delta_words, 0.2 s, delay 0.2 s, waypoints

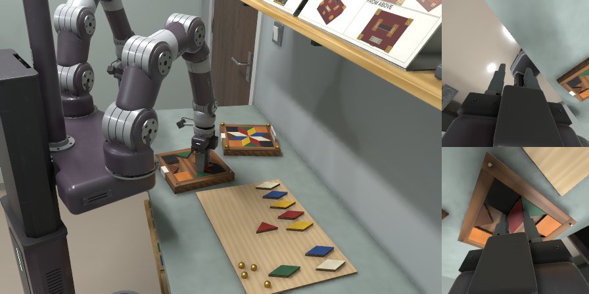R -19 712 1165, 0 100 0, -32 0 -95, 34. L -319 597 1453, 1 100 1, 82 -1 -57, 42. Base. Camera 756, 3 48 88, 100 -6 0

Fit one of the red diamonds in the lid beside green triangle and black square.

R right 2 down 1 near 2 ccw 1 close 5 L near 1 tipaway 0 B500500500
